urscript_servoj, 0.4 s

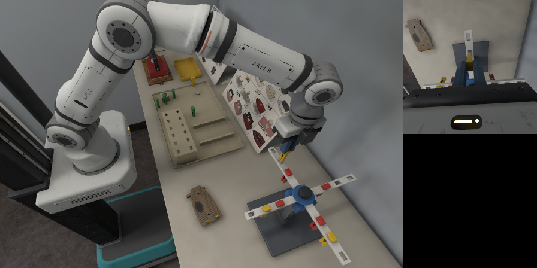R joints 25 36 77 0 67 -115, 626 -258 302, 0 0 -100, 100 2 0, 13. Torso joints 569. Base. Camera 305 -519 811, 16 60 -78, 95 -31 -4
servoj([0.4283, 0.6366, 1.3435, 0.0018, 1.1660, -2.0149])
rq_move(225)
set_torso([0.569])
set_base([0.000, 0.000, 0.0000])

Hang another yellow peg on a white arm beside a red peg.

servoj([0.4245, 0.6653, 1.3987, -0.0007, 1.0757, -2.0103])
rq_move(255)
